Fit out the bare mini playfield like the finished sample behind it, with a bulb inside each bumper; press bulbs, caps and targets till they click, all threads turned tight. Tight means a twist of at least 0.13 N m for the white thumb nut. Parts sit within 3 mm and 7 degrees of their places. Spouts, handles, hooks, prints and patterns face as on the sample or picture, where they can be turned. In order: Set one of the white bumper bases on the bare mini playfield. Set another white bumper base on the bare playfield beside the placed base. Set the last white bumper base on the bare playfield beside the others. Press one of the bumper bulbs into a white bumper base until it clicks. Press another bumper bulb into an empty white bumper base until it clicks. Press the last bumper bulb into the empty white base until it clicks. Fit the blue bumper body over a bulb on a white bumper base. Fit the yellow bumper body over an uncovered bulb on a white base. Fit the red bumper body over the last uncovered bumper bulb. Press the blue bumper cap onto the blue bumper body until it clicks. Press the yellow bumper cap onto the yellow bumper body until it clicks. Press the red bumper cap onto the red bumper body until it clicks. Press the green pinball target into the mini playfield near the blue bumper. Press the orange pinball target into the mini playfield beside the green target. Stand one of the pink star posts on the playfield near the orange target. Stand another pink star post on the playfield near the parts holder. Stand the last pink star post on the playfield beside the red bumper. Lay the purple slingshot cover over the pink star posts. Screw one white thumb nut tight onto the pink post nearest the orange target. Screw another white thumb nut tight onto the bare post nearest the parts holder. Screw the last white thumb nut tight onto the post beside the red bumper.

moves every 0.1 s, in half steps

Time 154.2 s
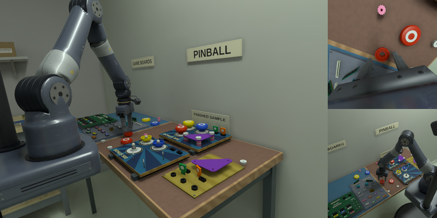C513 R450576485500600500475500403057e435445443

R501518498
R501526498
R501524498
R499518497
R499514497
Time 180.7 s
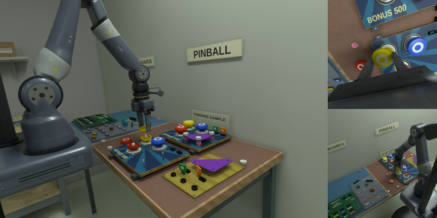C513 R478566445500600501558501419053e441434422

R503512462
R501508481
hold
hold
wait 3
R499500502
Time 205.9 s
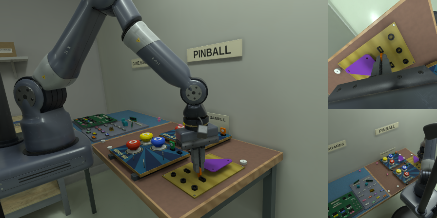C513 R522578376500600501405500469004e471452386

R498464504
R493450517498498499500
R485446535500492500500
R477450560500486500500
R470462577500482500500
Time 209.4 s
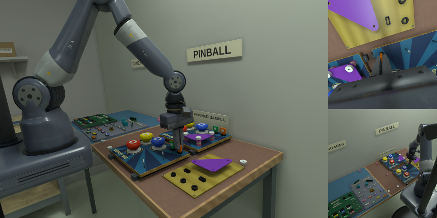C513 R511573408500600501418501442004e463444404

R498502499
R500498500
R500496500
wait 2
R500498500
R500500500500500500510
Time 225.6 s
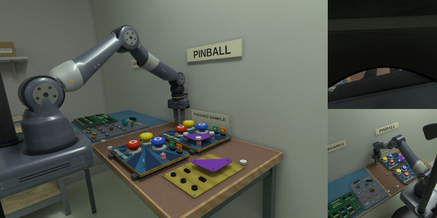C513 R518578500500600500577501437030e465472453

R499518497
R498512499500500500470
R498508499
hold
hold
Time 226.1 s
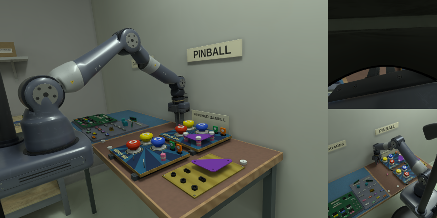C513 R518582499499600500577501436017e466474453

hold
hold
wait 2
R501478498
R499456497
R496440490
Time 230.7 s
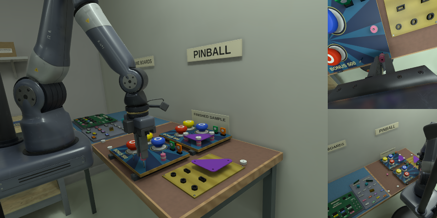C513 R481568386500600500558500419016e446433392

R500504500
R500502500
hold
hold
R498516499
R498534499
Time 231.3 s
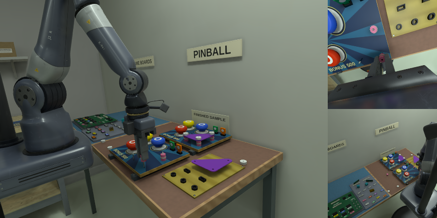C513 R481570386500600500558500419016e448434392

R500534500
R500522500
R500510500
hold
hold
R498502499500500500510
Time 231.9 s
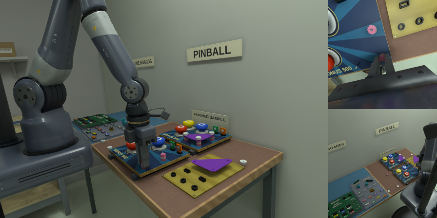C513 R481575386500600500558500419016e453437391

R498502499500500500509
hold
hold
hold
hold
R500478500
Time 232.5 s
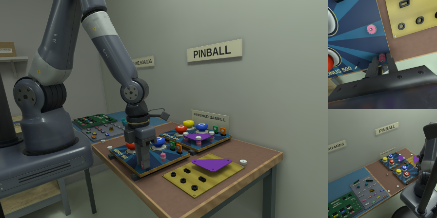C513 R481575386500600500558500419025e454437391

R498460504500500500505
R498454516
R496462535
R495470565
R493478590
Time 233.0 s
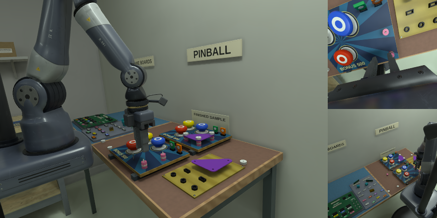C513 R480565397500600500558500419030e443431397

R491484605
R491488611
R492492609
R492494609
R492498609
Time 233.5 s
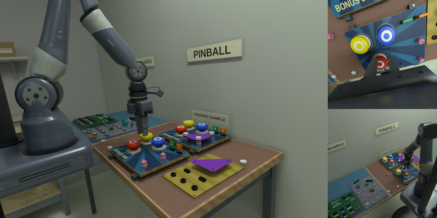C513 R478563426500600499558500419030e439430410

R493500612
R492504614
R491506611
R492512609
R492520607
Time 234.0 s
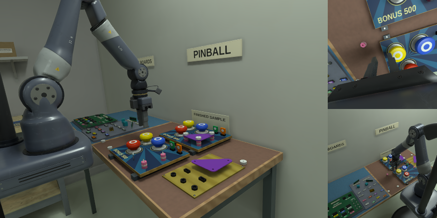C513 R475564456500600499558500419030e439434426

R494530597
R494538582
R496538552
R498532525
R500518506
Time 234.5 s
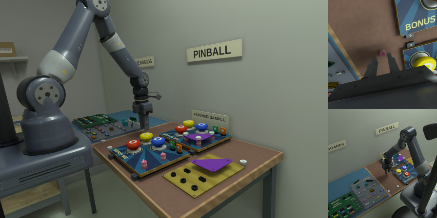C513 R474573472499600500558500419030e443442439

hold
hold
R501498498
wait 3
R500498496
hold
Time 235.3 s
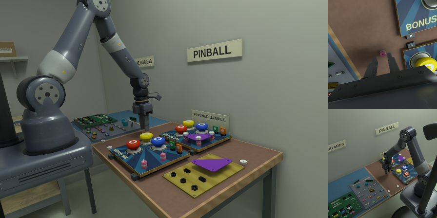C513 R474574472499600500558500419030e444442440

R501498498
hold
hold
R499514497
R502528496
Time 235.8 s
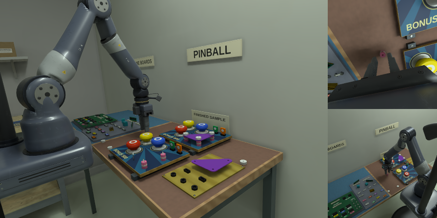C513 R474576472499600500558500419030e444443440

R502532496
R501526498
R498518499
R498514499501500498470
R501508498
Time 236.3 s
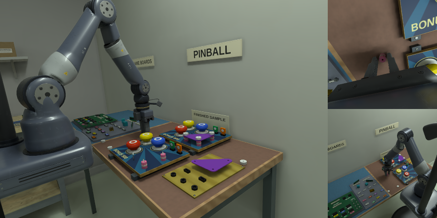C513 R474581471500600500558500419028e448447444

hold
R500500500
R498500499
hold
hold
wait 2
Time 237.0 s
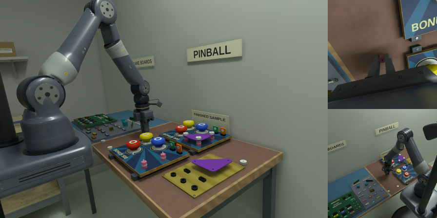C513 R474582471500600500558500419017e448447444

R500482496
R499460491
R499436476
R498424458
R496430436
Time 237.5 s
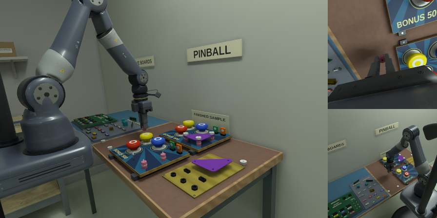C513 R474568465500600501558500419017e442439435

R495444418
R493460406
R494472400
R495484398
R495492398
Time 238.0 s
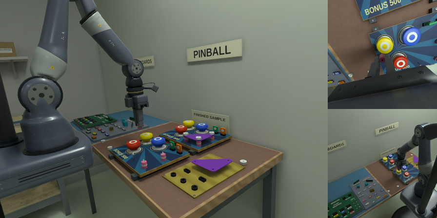C513 R473560442500600501558501419017e434430417

R495500396
R493506396
R493512396
R496516401
R496518410
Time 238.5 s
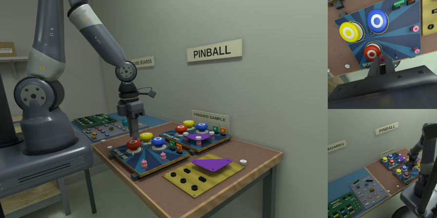C513 R471562414500600501558501419017e433428405

R495520422
R498520443
R499516465
R500510485
hold
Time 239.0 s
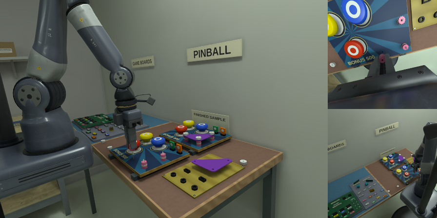C513 R471566401500600500558500419017e438429400

hold
hold
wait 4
R500506500
R500512500
R500512500
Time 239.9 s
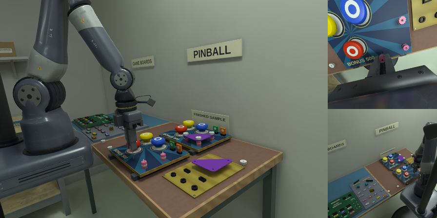C513 R471567401500600500558500419017e440430400

R500508500
R500506500
R500506500
hold
hold
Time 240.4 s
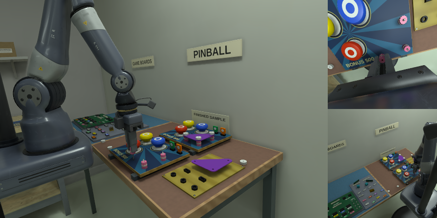C513 R471569401500600500558500419017e442431400

hold
R500518500
R500534500
R500532500
R500522500
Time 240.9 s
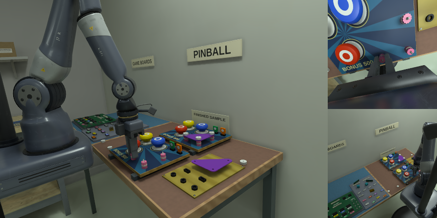C513 R471575401500600500558500419017e449434401

R500512500
hold
hold
R500502500500500500510
R500502500500500500509
hold
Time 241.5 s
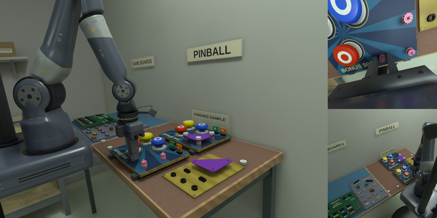C513 R471576401500600500558500419026e450435401

hold
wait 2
R498482499
R501464498500502500540
R508458497500504500540
R520462493500508500540
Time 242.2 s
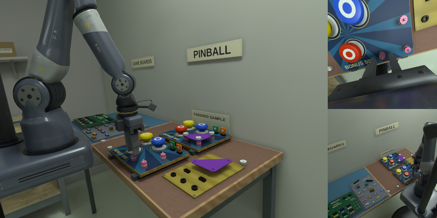C513 R472570401500600500557500418040e443431400

R547472485500514500540
R574482479500520500538
R587490473499526502500
R594494472500530500500
R597498471500532500500
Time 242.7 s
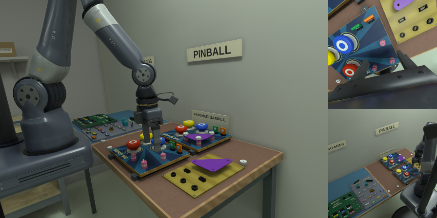C513 R488565396500600500542500409081e448434397

R597500471500534500500
R597504471500536500500
R596506473499536497500
R595510470499534497500
R592514471500530500500
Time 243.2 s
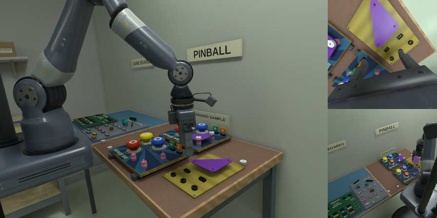C513 R515566389500600500511500401087e462443393

R582520475500526500500
R569522481499522497500
R545524486499516497500
R523522492500510500500
R508512497500506500500
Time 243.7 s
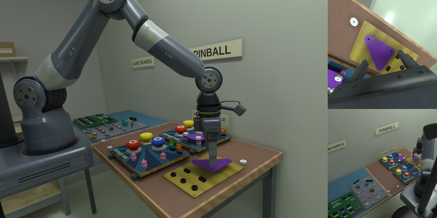C513 R533572383500600500490500401087e473454391

hold
R497498501
hold
hold
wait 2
R496498500
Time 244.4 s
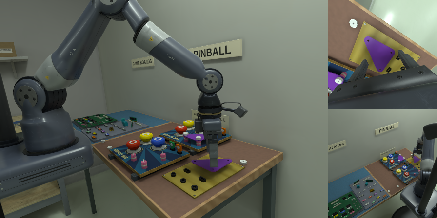C513 R533573383500600500488500401087e474454391

hold
R498498499
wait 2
R501510498
R501522498
R501524498
